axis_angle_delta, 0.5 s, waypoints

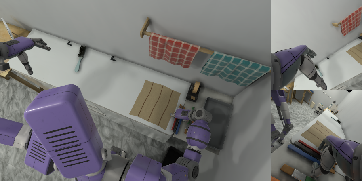R 438 -272 807, -1 -1 -100, 2 100 -1, 30, tips 15 16 107, 16 78 107, 6 44 75, -10 40 66. L 309 349 1402, 0 0 -100, -100 0 0, 96, tips 15 12 123, 21 -106 124, 4 -106 125, -13 -107 122. Base. Camera 144 -190 1965, 30 21 -93, 39 -92 -8

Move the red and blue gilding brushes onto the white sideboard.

right position: 0.1 0.2 -1.7; rotation: 0.23 -0.97 -0.01 0.5; gripper: 3.0; thumb: -0.1 0.0 0.0; index: 0.0 0.0 0.0; middle: 0.0 0.0 0.0; ring: 0.0 0.0 0.0
base: 0.0 0.0 0.0
